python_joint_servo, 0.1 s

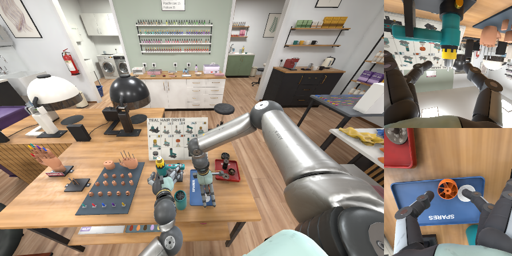R joints 95 35 -128 104 -68 -4 2, 449 -272 44, -10 -20 -97, -91 41 0, 55, tips 0 -37 145, 23 102 129, 0 35 147, -23 101 131. L joints 16 6 -71 104 68 -41 -97, 557 -53 157, 93 -11 -34, 13 99 1, 61, tips 0 40 145, 23 -101 131, 0 -39 147, -23 -101 131. Torso joints 771. Base. Head -24 36. Camera 135 -37 733, 74 -32 -59, -40 -92 0
right.servo_j([1.654, 0.603, -2.228, 1.814, -1.187, -0.066, 0.027])
right.gripper.move(0.055)
right.move_thumb(0.000, -0.037, 0.145)
right.move_index(0.023, 0.102, 0.129)
right.move_middle(0.000, 0.035, 0.147)
right.move_ring(-0.023, 0.101, 0.131)
left.servo_j([0.287, 0.113, -1.238, 1.820, 1.193, -0.721, -1.687])
left.gripper.move(0.061)
left.move_thumb(0.000, 0.040, 0.145)
left.move_index(0.023, -0.101, 0.131)
left.move_middle(0.000, -0.039, 0.147)
left.move_ring(-0.023, -0.101, 0.131)
torso.move(0.771)
base.move(0.000, 0.000, 0.000)
head.move(-0.413, 0.633)

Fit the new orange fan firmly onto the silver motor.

right.servo_j([1.629, 0.627, -2.216, 1.811, -1.175, -0.089, 0.006])
right.move_thumb(0.000, -0.038, 0.145)
right.move_index(0.023, 0.103, 0.129)
right.move_middle(0.000, 0.036, 0.147)
right.move_ring(-0.023, 0.103, 0.129)
left.servo_j([0.289, 0.109, -1.236, 1.831, 1.203, -0.727, -1.706])
left.gripper.move(0.062)
left.move_index(0.023, -0.103, 0.128)
left.move_ring(-0.023, -0.103, 0.129)
torso.move(0.765)
head.move(-0.410, 0.633)
